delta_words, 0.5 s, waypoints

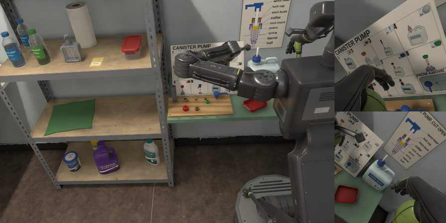R 513 663 1095, 0 100 0, -4 0 100, 96, tips 15 -12 123, 21 106 124, 4 106 125, -13 107 122, -28 104 102. L 227 834 1271, 0 100 0, 39 0 -92, 47, tips 15 -16 124, 24 -78 126, 6 -78 125, -10 -40 66, -21 -40 59. Base. Camera 1742, -6 65 76, 100 9 0

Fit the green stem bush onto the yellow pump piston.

R right 0t500500500 L left 59 down 69 near 32 ccw 32 close 1t500500500i500500500m500500500r500500500l500500500
